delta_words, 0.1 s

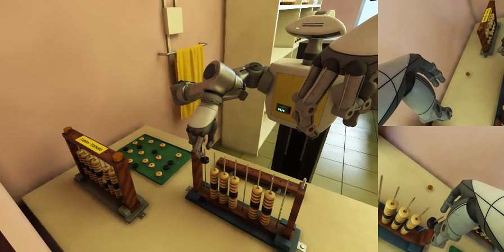R 28 370 486, 0 100 0, -58 0 -81, 15, tips 16 30 122, 18 73 123, 7 48 70, -11 46 62. L 194 144 248, 0 100 0, 97 0 26, 54, tips 13 -16 134, 26 -86 135, 6 -86 135, -11 -44 71. Base. Camera 577, -3 49 87, 100 6 0

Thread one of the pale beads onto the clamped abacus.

R left 8 up 23 away 6 open 8t499494500i499505500m500500506r500499506 L right 0t500501500i500500500m500500500r500500500 B500500500
